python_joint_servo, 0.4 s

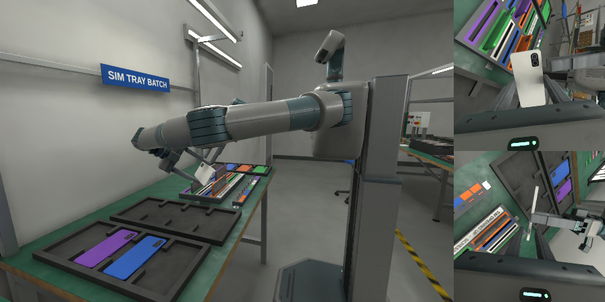R joints 87 0 -85 107 -122 79 -27, 542 228 1001, 40 41 -82, 58 58 57, 30. L joints 84 48 -93 73 138 -101 -20, 549 286 953, -58 -57 -59, -42 -41 81, 75. Torso joints 682. Base. Camera 152 997 1193, 37 -91 -19, -93 -37 -2
right.servo_j([1.526, 0.009, -1.476, 1.875, -2.125, 1.376, -0.477])
right.gripper.move(0.030)
left.servo_j([1.457, 0.845, -1.621, 1.268, 2.415, -1.769, -0.350])
left.gripper.move(0.075)
torso.move(0.682)
base.move(0.000, 0.000, 0.000)

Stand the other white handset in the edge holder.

right.servo_j([1.517, 0.004, -1.483, 1.862, -2.134, 1.367, -0.483])
left.servo_j([1.452, 0.839, -1.615, 1.260, 2.431, -1.766, -0.339])
left.gripper.move(0.064)
